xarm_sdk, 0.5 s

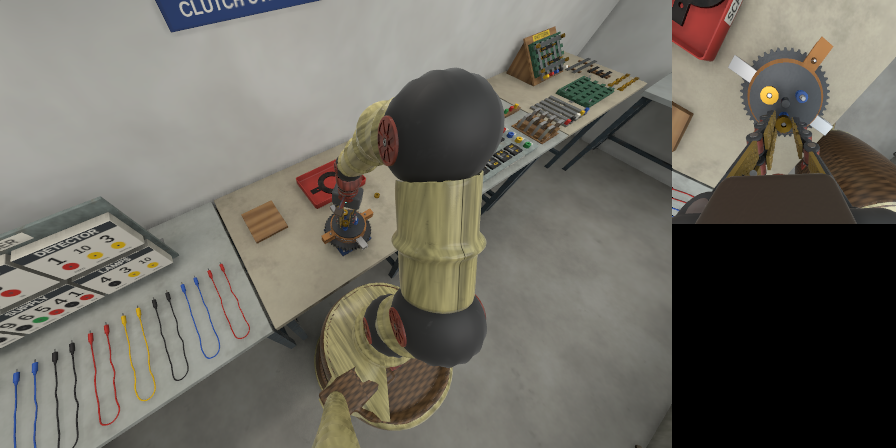R 402 -139 149, 0 0 -100, -79 -62 0, 25. Camera 31 151 880, 44 -29 -85, -55 -83 0
arm.set_servo_cartesian([402.1, -139.4, 148.7, 180.0, 0.3, -51.9])
arm.set_gripper_position(159)

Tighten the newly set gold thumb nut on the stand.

arm.set_servo_cartesian([403.3, -139.2, 148.2, 179.6, 0.2, -114.6])
arm.set_gripper_position(98)
